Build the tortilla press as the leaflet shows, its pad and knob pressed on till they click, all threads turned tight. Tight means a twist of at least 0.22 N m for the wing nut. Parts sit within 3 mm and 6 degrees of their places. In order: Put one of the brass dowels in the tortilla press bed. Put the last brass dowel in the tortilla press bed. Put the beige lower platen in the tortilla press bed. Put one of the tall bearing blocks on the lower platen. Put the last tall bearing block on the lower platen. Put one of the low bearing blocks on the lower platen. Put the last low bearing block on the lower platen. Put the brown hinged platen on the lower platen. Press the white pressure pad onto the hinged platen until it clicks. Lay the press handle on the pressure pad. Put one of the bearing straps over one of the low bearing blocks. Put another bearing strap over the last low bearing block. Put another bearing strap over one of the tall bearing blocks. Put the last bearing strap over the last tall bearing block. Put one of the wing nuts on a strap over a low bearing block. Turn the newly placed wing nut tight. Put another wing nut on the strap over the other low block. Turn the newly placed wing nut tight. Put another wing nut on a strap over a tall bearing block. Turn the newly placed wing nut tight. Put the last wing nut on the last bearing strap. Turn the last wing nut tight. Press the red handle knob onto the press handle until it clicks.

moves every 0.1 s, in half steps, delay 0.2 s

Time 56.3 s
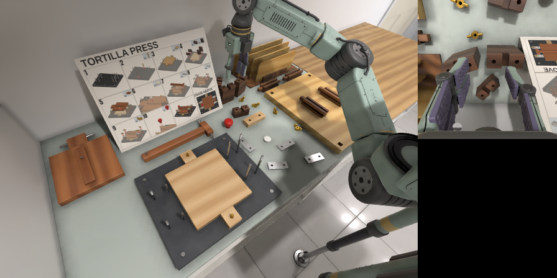C551 R529605425500600500417500444052e609574394

R521488519500566500500e509486495
R524498522500574500500e514486496
R522506523500580500500e518494497
R519512521500578500497e514496498
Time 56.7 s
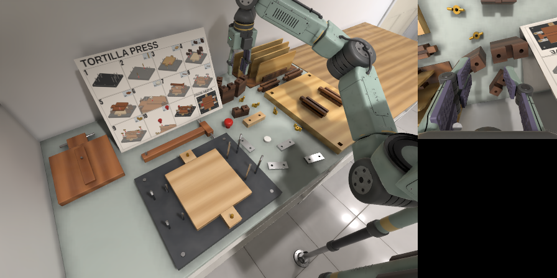C551 R533603428500600500402500480047e611571393

R521520519500580500500e518500499
R517524517500576500500e518502499
R512524510500562500500
R508524506500544500500
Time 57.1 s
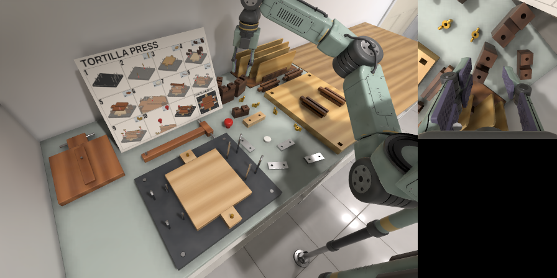C551 R537606433500600500408500538044e614571393

R502514504500522500500
R500504500
hold
hold
